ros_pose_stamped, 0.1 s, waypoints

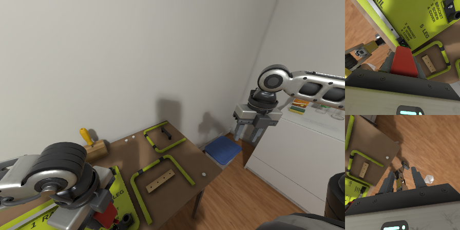R 278 -400 266, 0 0 -100, -52 -85 0, 46. L 300 81 177, 0 1 -100, 79 -61 0, 42. Base. Head -26 34. Camera 119 -38 560, 75 -36 -55, -43 -90 0
right_pose: {position: {x: 0.2782, y: -0.4002, z: 0.2660}, orientation: {x: -0.963, y: 0.271, z: -0.001, w: 0.002}}
right_gripper: {position: 0.0460}
left_pose: {position: {x: 0.2997, y: 0.0811, z: 0.1770}, orientation: {x: -0.898, y: -0.440, z: -0.004, w: 0.003}}
left_gripper: {position: 0.0418}
base: {forward: 0.0000, left: 0.0000, turn_left: 0.000}
head: {pan: -0.445, tilt: 0.586}

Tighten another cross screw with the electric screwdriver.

right_pose: {position: {x: 0.2788, y: -0.4002, z: 0.2659}, orientation: {x: -0.961, y: 0.277, z: -0.003, w: 0.005}}
left_pose: {position: {x: 0.3002, y: 0.0810, z: 0.1715}, orientation: {x: -0.899, y: -0.438, z: -0.001, w: 0.004}}
left_gripper: {position: 0.0014}
base: {forward: -0.0003, left: 0.0000, turn_left: 0.000}
